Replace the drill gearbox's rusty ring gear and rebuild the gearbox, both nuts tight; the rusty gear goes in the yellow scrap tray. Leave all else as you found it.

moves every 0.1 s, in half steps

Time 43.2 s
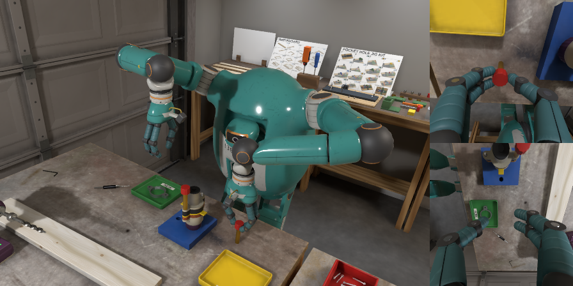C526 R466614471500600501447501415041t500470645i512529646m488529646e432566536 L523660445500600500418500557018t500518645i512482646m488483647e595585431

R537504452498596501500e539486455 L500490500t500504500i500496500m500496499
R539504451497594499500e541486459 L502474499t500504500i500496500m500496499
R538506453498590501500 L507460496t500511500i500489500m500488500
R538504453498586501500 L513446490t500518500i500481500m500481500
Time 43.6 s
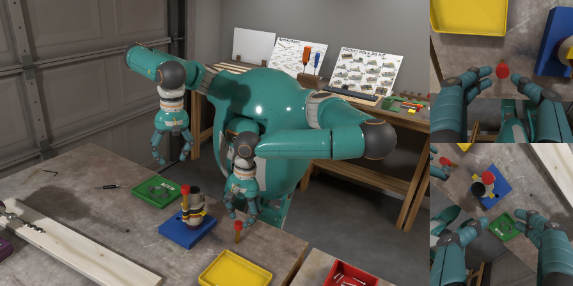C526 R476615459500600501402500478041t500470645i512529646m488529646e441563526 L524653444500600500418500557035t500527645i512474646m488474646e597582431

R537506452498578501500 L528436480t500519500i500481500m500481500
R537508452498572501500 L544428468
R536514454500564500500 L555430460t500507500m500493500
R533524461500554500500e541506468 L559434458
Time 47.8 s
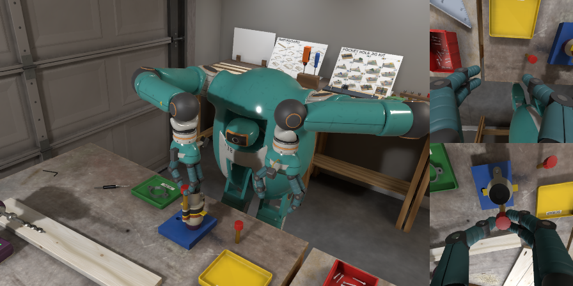C526 R485631446501600500583499444013t500485643i512515645m488515645e449579512 L544627430500600500418500557068t500544645i512458646m488458646e619572438

R500496496500382500500
R502496495500382500500e503506496
R502496495498382501500
R503496496498382501500
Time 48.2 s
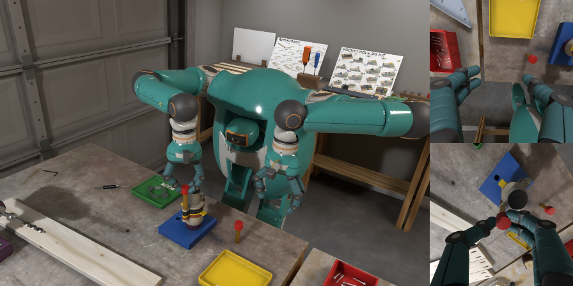C526 R484631446501600500596499529013t500485643i512515645m488516645e449581512 L544627430500600500418500557068t500544645i512458646m488458646e619572438

R503496496500382500500e505502497
R504496495500382500500
R505496497498382501500
R503496498498382501500
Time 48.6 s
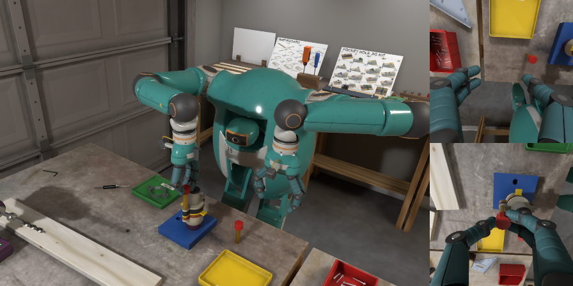C526 R485631445501600500547500588013t500485643i512515645m488516645e450583511 L544627430500600500418500557068t500544645i512458646m488458646e619572438

R503496498498386501500e502500499
R504496500498398501500
R504496500498416501500t500528484i500477489m500476489
R502496499500450500500t500510496i500492497m500491497
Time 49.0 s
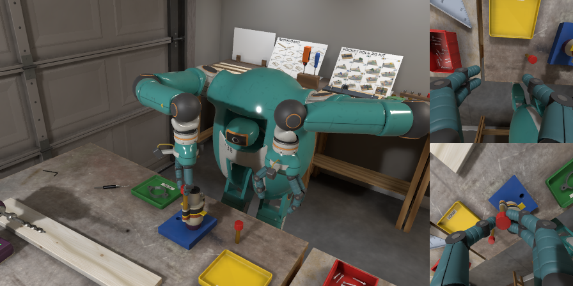C526 R485631445500600500469500595013t500485643i512515645m488516645e450584511 L544627429500600500418500557068t500544645i512458646m488458646e619572438

R502496499499488498500t500499500i500501500m500501500
R500498500499530498500t500498500i500502500m500502500
R500498500500564500500t500497500i500502500m500502500e499492503
R500500500500592500500
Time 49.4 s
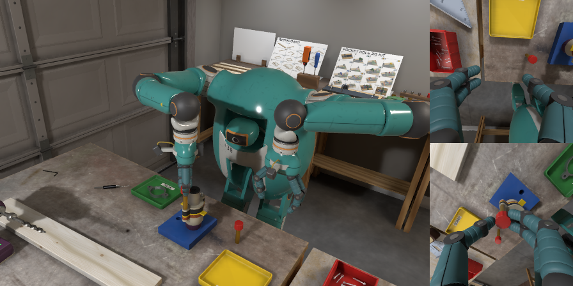C526 R485631445501600500498500600020t500482644i512519646m488519646e450583511 L544627430500600500418500557068t500544645i512458646m488458646e619572438

R497500499500608500500i500501500
R498502501502616499500e498492501
R498500501502618499500i500500499
R498500501500618500500
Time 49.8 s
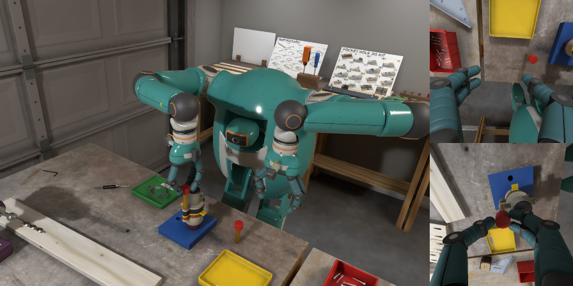C526 R485631445501600500575499566021t500481644i512520645m488519646e450582511 L544627430500600500418500557068t500544645i512458646m488458646e619572438

R499498503500618500500m500501500e499490503
R499500503500618500500
R499500503500616500500
R499502503502618499500e501490502
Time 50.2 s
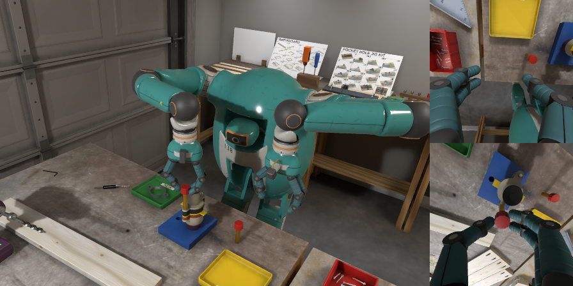C526 R485631446501600499599499483021t500481644i512519645m488520646e449580512 L544627430500600500418500557068t500544645i512458646m488458646e619572438

R501500502502616499500t500501499
R501498502500618500500
R501500502500618500500e499490503
R503498501500618500500
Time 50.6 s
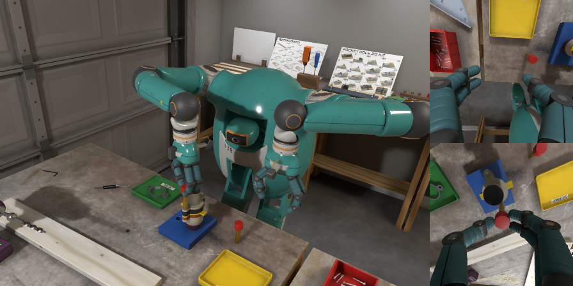C526 R485631446501600500558499418021t500481643i512519645m488520646e449578512 L544627430500600500418500557068t500544645i512458646m488458646e619572438

R503498501500618500500e504486503
R503500501500618500500t500501500
R502500499500616500500
R502502499502616499500e503486501
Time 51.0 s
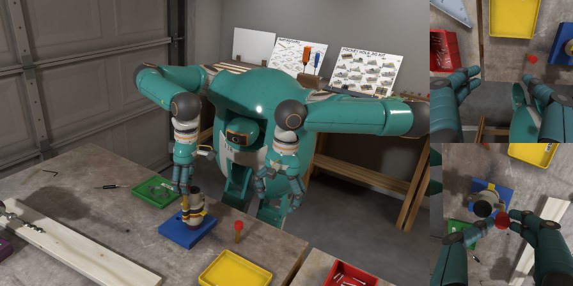C526 R485631446500600500473500404021t500481643i512519645m488520646e450576513 L545627430500600500418500557068t500544645i512458646m488458646e619572438

R502500499500618500500
R501500497500618500500
R502498499500618500500e506484503
R502500499500618500500
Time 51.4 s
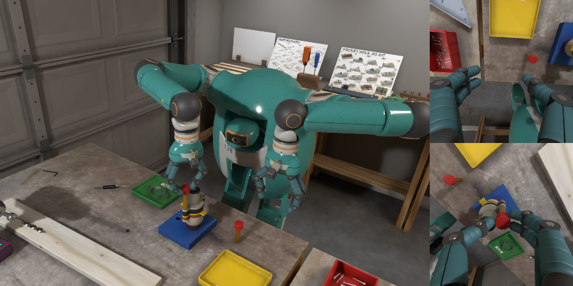C526 R486631446501600500404501471021t500481643i512519645m488520646e451573513 L544627430500600500418500557068t500544645i512458646m488458646e619572438

R501500497500618500500
R499502498500618500500t500499501i500501501e507484501
R499498498500614500500t500500502i500500502m500498501
R499498498500600500500i500498502m500497501
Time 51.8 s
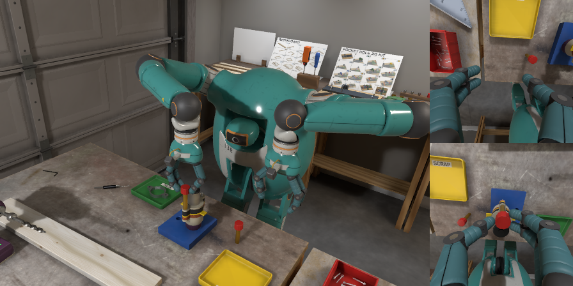C526 R486631446501600500416501554021t500481645i512520646m488519646e453569513 L544627430500600500418500557068t500544645i512458646m488458646e619572438

R499500498500580500500t500502501i500497501m500496501
R499500498500546500500t500504501i500495500m500495500
R500500500t500507498i500494498m500494498
Rt500520490i500484493m500483492
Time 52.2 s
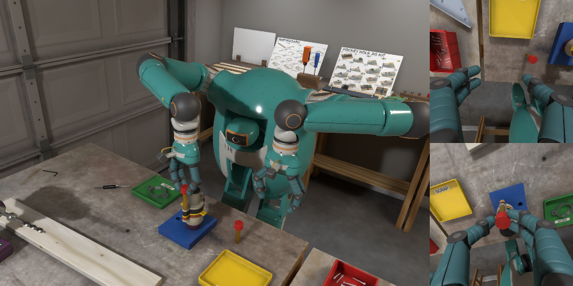C526 R485631445501600500434501575016t500483646i512517647m488517647e453568513 L544627430500600500418500557068t500544645i512458646m488458646e619572438

Rt500525486i500480491m500479490
R500500500500494500500t500519490i500485494m500484493
R501498502500468500500t500518492m500484494e502498499
R501498502500438500500t500516493i500487495m500486495
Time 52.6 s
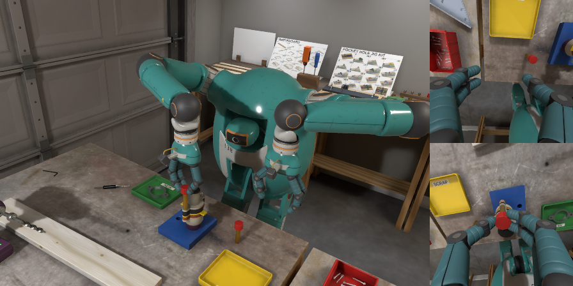C526 R485631445501600500427501568014t500484645i512516646m488516646e453568513 L544627430500600500418500557068t500544645i512458646m488458646e619572438

R501498502500410500500t500515494i500488496m500487496
R501498502500392500500t500514494i500489496
R501498502500386500500m500488496e494510501
R499498503500382500500i500489497
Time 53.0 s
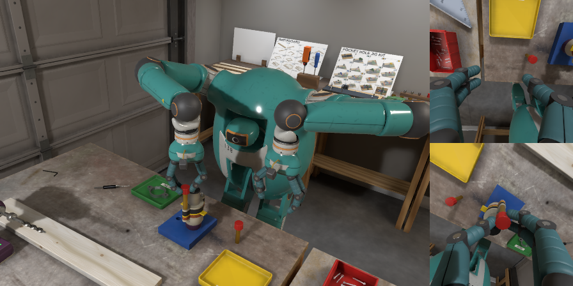C526 R486631446501600500401501487015t500484645i512516646m488516647e452571513 L544627430500600500418500557068t500544645i512458646m488458646e619572438

R499498503497382499500t500513495i500490497
R498498501499384498500t500515494i500488496m500487495e494512501
R498498501500382500500t500513494i500490496m500489496
R498498501498382501500
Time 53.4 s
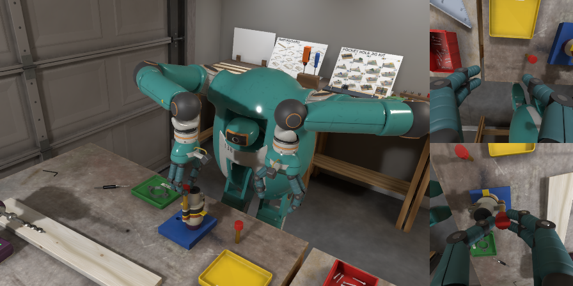C526 R485631446501600500448500415015t500484645i512516646m488516647e451574513 L544627430500600500418500557068t500544645i512458646m488458646e619572438

R497498499500382500500
R497498499500382500500e499508498
R497498499500382500500t500515494m500488496
R499498498500384500500t500517493i500488496m500487496
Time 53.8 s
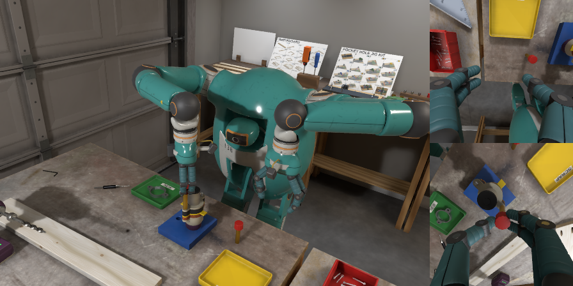C526 R485631446501600500533500406015t500483645i512515646m488516646e450577513 L544627430500600500418500557068t500544645i512458646m488458646e619572438

R499498498500382500500t500519491i500487495m500486494e499508498
R498498497498382501500
R498498497498384501500
R500498496500384500500m500486495e501506497
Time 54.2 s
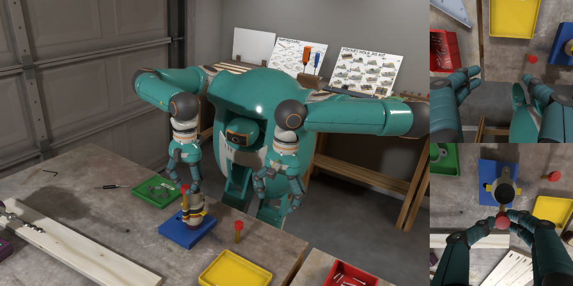C526 R485631446501600500594499466014t500484645i512515646m488515646e449580512 L544627430500600500418500557068t500544645i512458646m488458646e619572438

R500498496500382500500
R500498496500382500500
R502498495500382500500
R503498496498382501500e503502498
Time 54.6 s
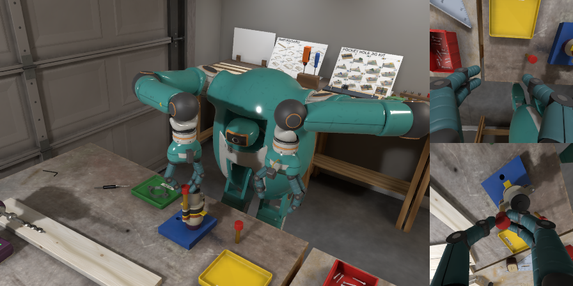C526 R484631446501600500585499552014t500484645i512516646m488516647e449582511 L544627430500600500418500557068t500544645i512458646m488458646e619572438

R503498496498382501500
R503498496500382500500
R503498498500382500500e503502496
R503496498498386501500
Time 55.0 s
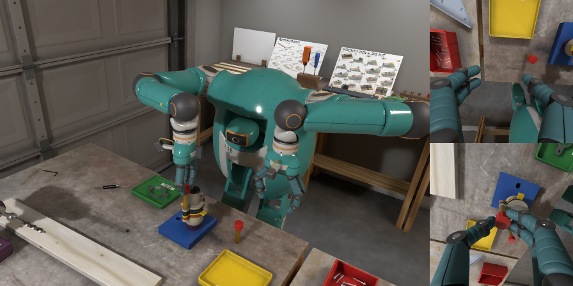C526 R485631445501600500525500597014t500484645i512516646m488516647e450583511 L544627430500600500418500557068t500544645i512458646m488458646e619572438

R503496498498400501500
R503498498500422500500t500514495i500490497m500489496
R502498499500456500500t500505498i500496499m500496499
R502498499500490500500t500499500i500501500m500501500
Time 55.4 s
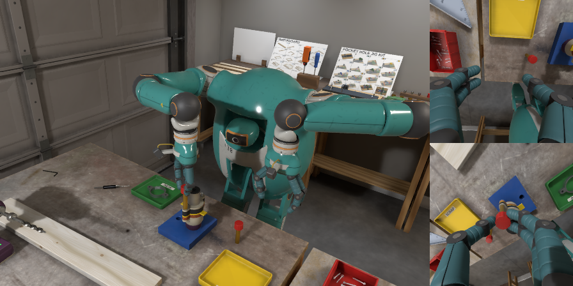C526 R485631445501600500468500595015t500484645i512516647m488517647e450584511 L544627430500600500418500557068t500544645i512458646m488458646e619572438

R500498500500530500500t500498500i500502500m500502500
R500498500500564500500t500497500i500503500m500503500e499492503
R500500500500590500500t500496499i500503499m500503499
R498500501500608500500t500495500i500505499m500504499
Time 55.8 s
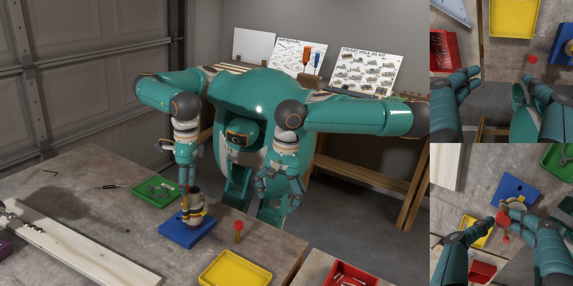C526 R485630445501600500520500598023t500480645i512520646m488520647e450583511 L544627430500600500418500557068t500544645i512458646m488458646e619572438

R498502501500616500500e497492504
R498500501500618500500i500502500m500502500
R498498501500618500500
R498500501500618500500e497492504
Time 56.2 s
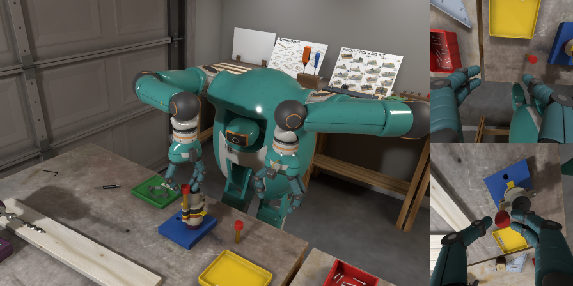C526 R485630446501600500588500547028t500477645i512523646m488523646e450582511 L544627430500600500418500557068t500544645i512458646m488458646e619572438

R499502503500618500500t500499500
R499500503500618500500
R499500503500618500500e500488504
R501500502499616498500
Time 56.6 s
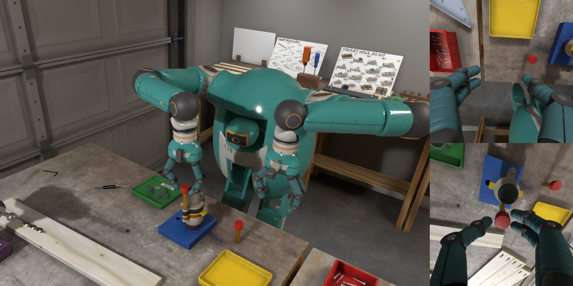C526 R485630446500600499592500460029t500476645i512523646m488523646e449580512 L544627430500600500418500557068t500544645i512458646m488458646e619572438

R501498502499618498500
R501502502502618499500e501490502
R501500502502618499500
R503498501500618500500
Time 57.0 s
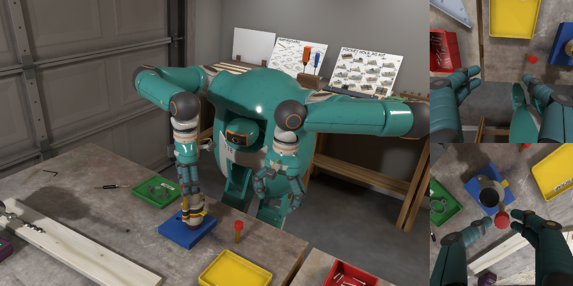C526 R485631446501600500538500407029t500476645i512523646m488523646e450577512 L544627429500600500418500557068t500544645i512458646m488458646e619572438

R503500501500618500500e504486503
R502500499500618500500
R502498499500618500500
R502500499500618500500e504486500
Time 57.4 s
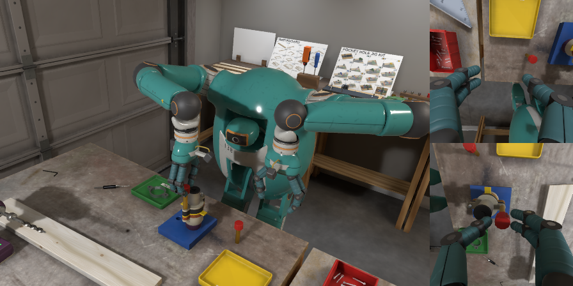C526 R485630446501600500442500418029t500476645i512523646m488523646e450575513 L544627430500600500418500557068t500544645i512458646m488458646e619572438

R502500499500616500500
R502500499500618500500
R501500497500618500500e506484503
R501500497500618500500
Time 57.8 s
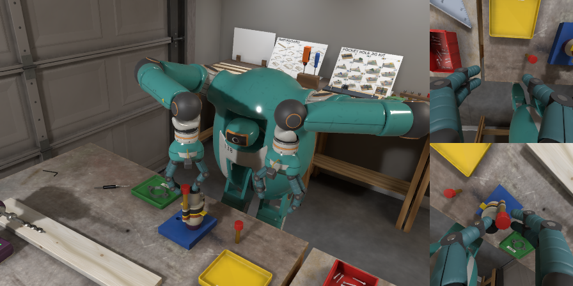C526 R486630446501600500400500494029t500476645i512523646m488523646e452572513 L544627430500600500418500557068t500544645i512458646m488458646e619572438

R499500498500616500500
R499502498500614500500t500503500i500497500m500496500e505484502
R499500498500600500500t500504500i500496500m500495500
R500498500500576500500
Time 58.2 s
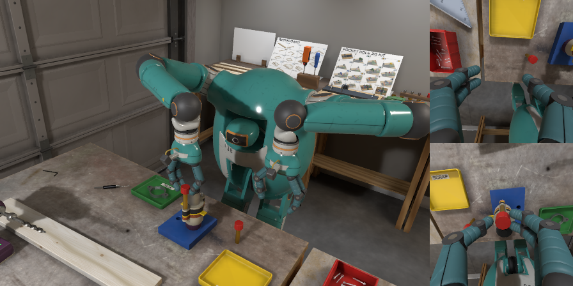C526 R486631445501600500425501567023t500479645i512520646m488519646e453569513 L544627430500600500418500557068t500544645i512458646m488458646e619572438

R500498500500544500500t500504500i500496500m500495500
Rt500504500i500496500m500495500
R500500500500502500500t500504500i500496500m500499500
Rt500502500i500499500m500498499
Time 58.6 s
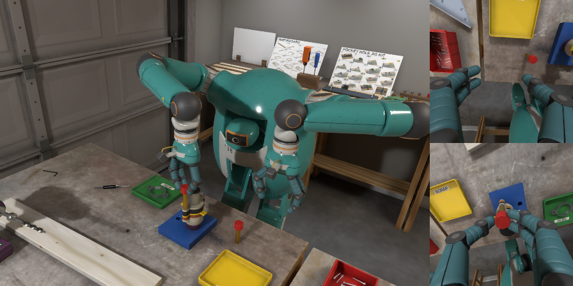C526 R485630446501600500435501576018t500482645i512518647m488517647e453568513 L544627430500600500418500557068t500544645i512458646m488458646e619572438

R499500498500494500500t500509497i500494498m500492497
R500500500500468500500t500515494i500489496m500487495
R500500500500438500500t500512495i500491496m500489496e498504501
R500500500499410498500t500512495i500490497m500488496
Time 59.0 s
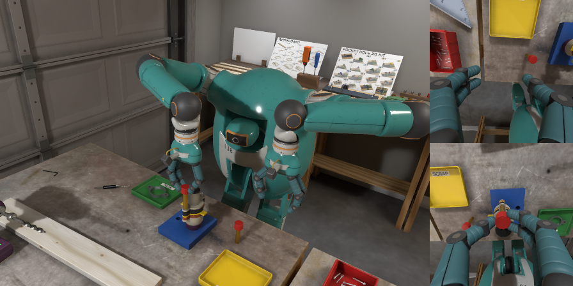C526 R486630446501600500414501550015t500484645i512516646m488516646e453569513 L544627430500600500418500557068t500544645i512458646m488458646e619572438

R501500502500392500500t500513495i500490497
R501498502500384500500t500514494i500489496m500487495
R500500500500382500500t500515494i500488496e496512500
R500498500499382498500t500517492i500487495m500485494
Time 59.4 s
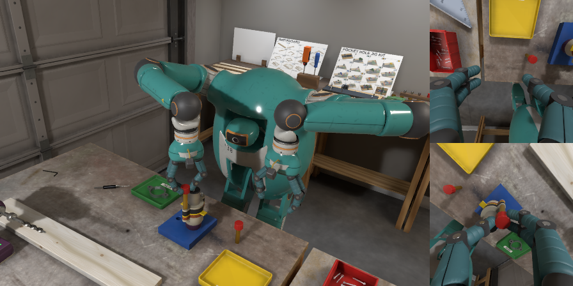C526 R485630446501600500406501466015t500484645i512516646m488516646e451572513 L544627430500600500418500557068t500544645i512458646m488458646e619572438

R500498500497382499500i500487495
R500500500498382501500e496510500
R500498500500382500500
R499498498500384500500
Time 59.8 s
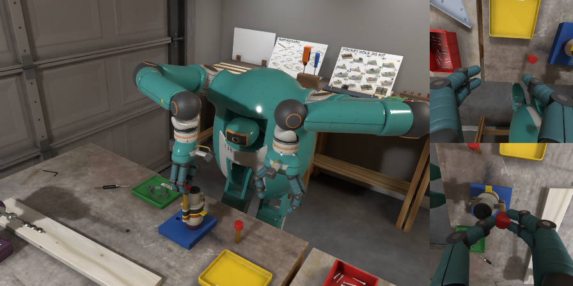C526 R485630446501600500467500406014t500484645i512516646m488515646e450575513 L544627430500600500418500557068t500544645i512458646m488458646e619572438

R499498498500382500500
R499498498500382500500e497506499
R499498498500382500500
R499498498498382501500
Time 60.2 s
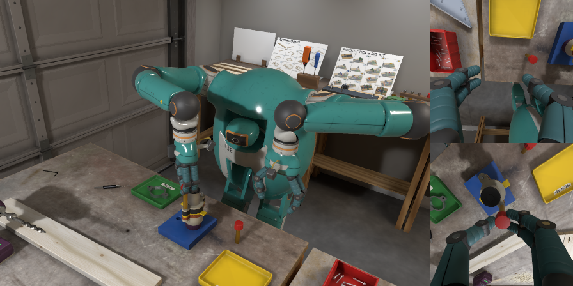C526 R485630446501600500553499415014t500483645i512516646m488515646e449578512 L544627430500600500418500557068t500544645i512458646m488458646e619572438

R499498498498382501500
R501498497500384500500e502504499
R501498497500384500500
R501498497500382500500
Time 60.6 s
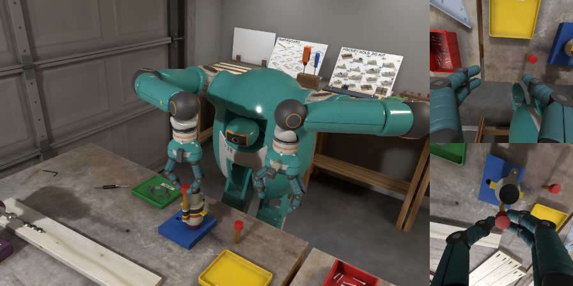C526 R485630446501600500599499488014t500484645i512516646m488515646e449580512 L544627430500600500418500557068t500544645i512458646m488458646e619572438

R501498497500382500500
R501498497500384500500e503502498
R501498497500382500500
R503498496498382501500
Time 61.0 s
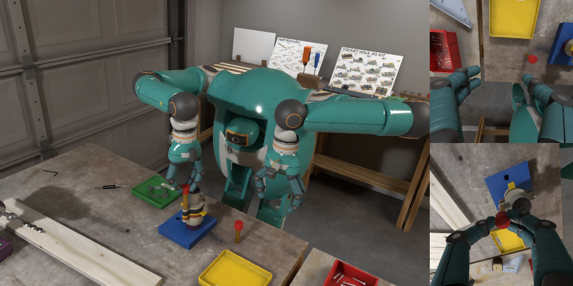C526 R485630446501600500580499560014t500484645i512516646m488515646e450582511 L544627430500600500418500557068t500544645i512458646m488458646e619572438

R503498496498382501500
R502498499500382500500e502502499
R502498499500384500500
R502498499498400501500
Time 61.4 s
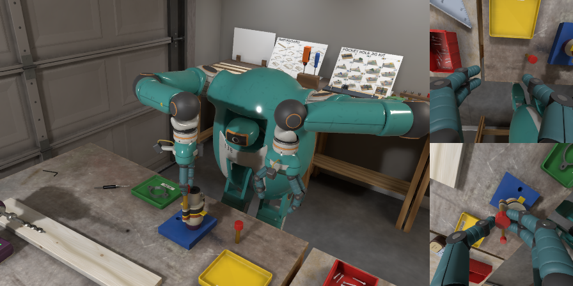C526 R485630445501600500494500600014t500484645i512516646m488515646e450583511 L544627430500600500418500557068t500544645i512458646m488458646e619572438

R502498499498422501500t500513494i500490496m500489496
R502498499500456500500t500505498i500497499m500496499
R501498497500490500500t500499500i500501500m500501500
R499498498500530500500t500498500i500502500m500502500
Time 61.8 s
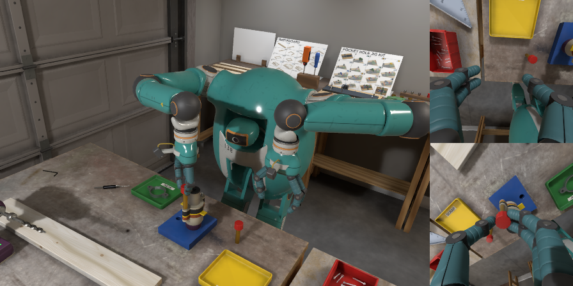C526 R485630445501600500468500595017t500483645i512517646m488517647e450584511 L544627430500600500418500557068t500544645i512458646m488458646e619572438

R499498498500562500500t500496500i500502500m500502500e499490503
R498500501500590500500t500496500i500503500m500503499
R498500501500610500500t500496500i500504500m500504499
R498500501500616500500t500497501i500504500m500504500e499492503
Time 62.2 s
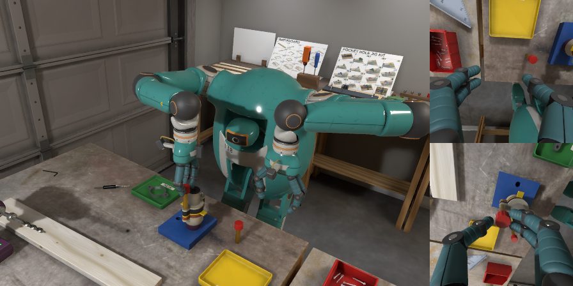C526 R485630445501600500530500595024t500479645i512521646m488521646e450583511 L544627430500600500418500557068t500544645i512458646m488458646e619572438

R498500501500618500500t500497500i500502500m500502500
R498500501500618500500t500498500
R497502504502618499500t500499500e497492504
R499500503502616499500
